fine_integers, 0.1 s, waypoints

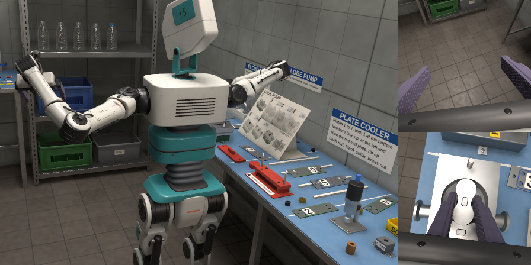R 476 -390 94, 45 0 -89, 0 -100 1, 32. L 250 523 334, 70 -27 -66, -27 -96 10, 128. Base. Camera -1401 652 833, 83 -42 -36, -42 -90 9
47613,-39017,9395,30498,90,7337,3194,24994,52270,33377,26746,-3066,11718,12800,0,0,0

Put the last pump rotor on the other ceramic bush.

47574,-38975,9300,30527,102,7197,4194,24988,52354,33352,26742,-3065,11722,12800,-18,0,0
